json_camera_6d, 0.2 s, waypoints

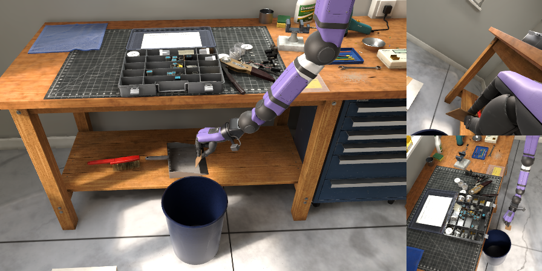R -10 71 1270, -28 72 63, -94 -35 0, 0, tips 15 41 122, 17 52 120, 7 32 70, -8 29 64, -17 31 56. Camera 1594, 0 -77 -64
{"arm": {"position": [-0.010, 0.071, 1.270], "rotation": [-0.222, 0.593, -0.774, -0.935, -0.355, -0.004], "gripper": 0.000, "thumb": [0.015, 0.041, 0.122], "index": [0.017, 0.052, 0.120], "middle": [0.007, 0.032, 0.070], "ring": [-0.008, 0.029, 0.064], "little": [-0.017, 0.031, 0.056]}}

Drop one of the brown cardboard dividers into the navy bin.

{"arm": {"position": [-0.010, 0.087, 1.283], "rotation": [-0.222, 0.593, -0.774, -0.935, -0.354, -0.004], "gripper": 0.000, "thumb": [0.019, 0.056, 0.116], "index": [0.019, 0.043, 0.117], "middle": [0.007, 0.033, 0.070], "ring": [-0.008, 0.029, 0.063], "little": [-0.017, 0.031, 0.058]}}
